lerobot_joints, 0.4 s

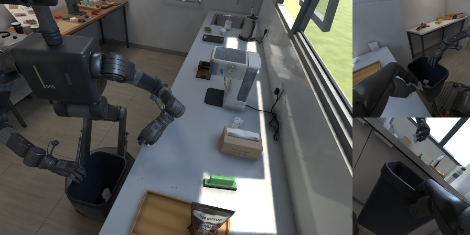R joints 18 31 -65 102 -108 28 128, 266 59 682, 5 42 -91, 11 90 42, 1, tips 16 38 124, 22 54 125, 6 53 125, -12 54 119, -27 61 108. L joints -40 29 56 128 101 -88 -29, 179 348 879, -10 -45 -89, -88 45 -13, 0, tips 13 -39 125, 24 -46 124, 7 -51 125, -10 -43 56, -22 -42 51. Torso joints 279. Base. Camera 764 475 1583, -73 3 -68, -2 100 7
{"right_j1.pos": 18.1, "right_j2.pos": 30.6, "right_j3.pos": -64.7, "right_j4.pos": 101.6, "right_j5.pos": -108.3, "right_j6.pos": 27.9, "right_j7.pos": 128.2, "right_grip.pos": 1, "right_thumb_x.pos": 16.2, "right_thumb_y.pos": 37.9, "right_thumb_z.pos": 124.0, "right_index_x.pos": 22.4, "right_index_y.pos": 54.1, "right_index_z.pos": 124.8, "right_middle_x.pos": 5.6, "right_middle_y.pos": 52.8, "right_middle_z.pos": 124.6, "right_ring_x.pos": -12.3, "right_ring_y.pos": 53.9, "right_ring_z.pos": 119.3, "right_little_x.pos": -27.1, "right_little_y.pos": 61.4, "right_little_z.pos": 108.5, "left_j1.pos": -40.1, "left_j2.pos": 28.6, "left_j3.pos": 55.8, "left_j4.pos": 128.3, "left_j5.pos": 100.7, "left_j6.pos": -88.4, "left_j7.pos": -28.8, "left_grip.pos": 0, "left_thumb_x.pos": 12.7, "left_thumb_y.pos": -39.5, "left_thumb_z.pos": 125.0, "left_index_x.pos": 24.3, "left_index_y.pos": -46.3, "left_index_z.pos": 124.4, "left_middle_x.pos": 6.6, "left_middle_y.pos": -51.4, "left_middle_z.pos": 125.3, "left_ring_x.pos": -9.9, "left_ring_y.pos": -42.6, "left_ring_z.pos": 55.9, "left_little_x.pos": -21.9, "left_little_y.pos": -42.1, "left_little_z.pos": 51.0, "t1.pos": 279.2, "forward.pos": 0.0, "left.pos": 0.0, "turn_left.pos": 0.0}

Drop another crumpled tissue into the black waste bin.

{"right_j1.pos": 18.1, "right_j2.pos": 30.8, "right_j3.pos": -64.8, "right_j4.pos": 101.7, "right_j5.pos": -106.8, "right_j6.pos": 27.3, "right_j7.pos": 126.8, "right_grip.pos": 0, "right_thumb_x.pos": 18.3, "right_thumb_y.pos": 69.8, "right_thumb_z.pos": 108.0, "right_index_x.pos": 20.4, "right_index_y.pos": 41.0, "right_index_z.pos": 119.1, "right_middle_x.pos": 5.2, "right_middle_y.pos": 42.7, "right_middle_z.pos": 118.6, "right_ring_x.pos": -11.7, "right_ring_y.pos": 50.1, "right_ring_z.pos": 117.4, "right_little_x.pos": -26.9, "right_little_y.pos": 61.3, "right_little_z.pos": 108.4, "left_j1.pos": -33.6, "left_j2.pos": 25.8, "left_j3.pos": 37.5, "left_j4.pos": 134.0, "left_j5.pos": 86.3, "left_j6.pos": -77.8, "left_j7.pos": -21.2, "left_grip.pos": 0, "left_thumb_x.pos": 20.1, "left_thumb_y.pos": -79.2, "left_thumb_z.pos": 103.4, "left_index_x.pos": 16.9, "left_index_y.pos": -29.9, "left_index_z.pos": 115.5, "left_middle_x.pos": 4.2, "left_middle_y.pos": -33.8, "left_middle_z.pos": 114.6, "left_ring_x.pos": -10.0, "left_ring_y.pos": -42.8, "left_ring_z.pos": 55.7, "left_little_x.pos": -21.3, "left_little_y.pos": -41.3, "left_little_z.pos": 51.2, "t1.pos": 279.3, "forward.pos": -0.1, "left.pos": -0.1, "turn_left.pos": 0.0}
